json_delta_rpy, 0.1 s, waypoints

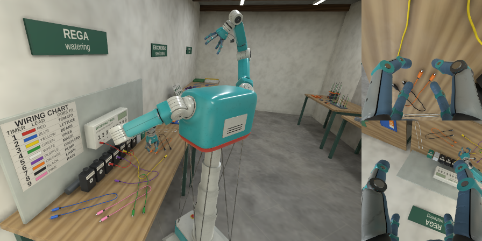R 287 -183 817, 57 28 -77, -26 95 15, 126, tips 0 -73 123, 72 0 123, 0 72 123, -72 0 123. L 361 240 105, 13 -15 -98, -9 98 -16, 49, tips 0 31 123, 31 0 123, 0 -31 123, -31 0 123. Base. Camera -657 778 777, 74 -57 -36, -59 -80 5

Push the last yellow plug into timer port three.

{"right": {"position": {"x": 0.0, "y": -0.3, "z": 0.8}, "rotation": {"roll": -0.4, "pitch": 0.6, "yaw": 0.1}}, "left": {"position": {"x": -12.7, "y": -70.9, "z": -30.7}, "rotation": {"roll": -1.0, "pitch": -2.8, "yaw": -17.7}, "thumb": {"thumb_x": 0.0, "thumb_y": 0.4, "thumb_z": 0.1}, "index": {"index_x": 0.3, "index_y": 0.0, "index_z": 0.1}, "middle": {"middle_x": 0.0, "middle_y": -0.6, "middle_z": 0.0}, "ring": {"ring_x": -0.5, "ring_y": 0.0, "ring_z": -0.1}}}
